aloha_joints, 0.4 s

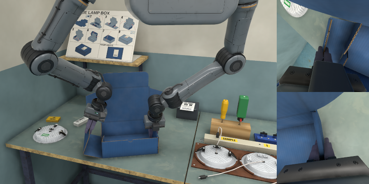R joints 16 12 -93 72 9 -62 -94, 260 -1 37, 34 -4 -94, -2 -100 3, 14. L joints 2 40 -50 93 -48 -75 97, 247 310 96, 2 39 -92, -2 -92 -39, 7. Torso joints 718. Base. Camera -809 268 687, 92 -17 -36, -17 -98 1
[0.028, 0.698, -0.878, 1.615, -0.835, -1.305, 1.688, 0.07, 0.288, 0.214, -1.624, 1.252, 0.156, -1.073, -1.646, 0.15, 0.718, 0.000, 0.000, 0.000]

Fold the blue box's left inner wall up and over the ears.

[-0.109, 0.931, -0.655, 1.780, -0.899, -0.728, 1.665, 0.21, 0.288, 0.208, -1.624, 1.246, 0.153, -1.090, -1.649, 0.09, 0.717, 0.000, 0.000, 0.000]
